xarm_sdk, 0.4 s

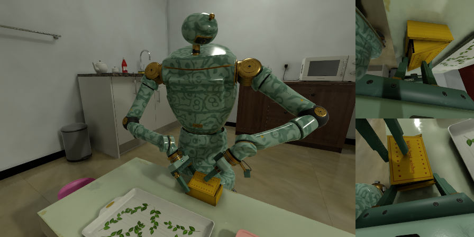R 442 43 33, 14 64 -76, 98 -22 0, 88. L 432 114 73, 4 -63 -77, 95 -20 22, 34. Base. Camera 1045 196 495, -91 -33 -26, -34 94 -1
right.set_servo_cartesian([442.4, 43.3, 33.3, -179.7, -40.9, 77.0])
right.set_gripper_position(679)
left.set_servo_cartesian([431.9, 113.6, 72.8, 164.1, 36.6, 68.2])
left.set_gripper_position(259)
base.move(0.0, 0.0, 0.0)

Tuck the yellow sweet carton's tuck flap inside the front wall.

right.set_servo_cartesian([442.1, 43.3, 33.3, -179.9, -40.9, 77.3])
right.set_gripper_position(644)
left.set_servo_cartesian([414.4, 117.6, 65.2, 164.0, 36.5, 68.2])
left.set_gripper_position(257)
base.move(-0.1, 0.0, 0.0)
